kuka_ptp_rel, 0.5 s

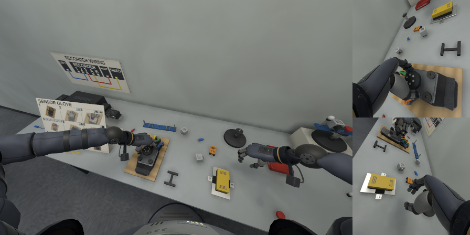R joints 61 97 -93 127 92 -28 -31, 340 -329 143, 0 0 -100, 64 77 -1, 30, tips 15 24 125, 24 70 125, 7 70 125, -10 40 66, -21 39 60. L joints 72 58 -106 114 70 -29 -4, 430 157 88, -1 0 -100, -44 90 0, 62, tips 15 -8 124, 24 -85 126, 6 -86 126, -10 -40 66, -21 -39 60. Torso joints 799. Base. Head 0 48. Camera 130 -1 689, 67 0 -74, 0 -100 0

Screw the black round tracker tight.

R: PTP_REL {A1 -0.07, A2 -0.20, A3 -0.12, A4 -0.32, A5 0.20, A6 0.14, A7 -0.29}
R: GRIP(30.4)
L: PTP_REL {A1 -25.96, A2 -2.94, A3 24.95, A4 9.92, A5 -43.75, A6 -28.94, A7 58.33}
L: GRIP(62.8)
SET_torso({t1 1.1})
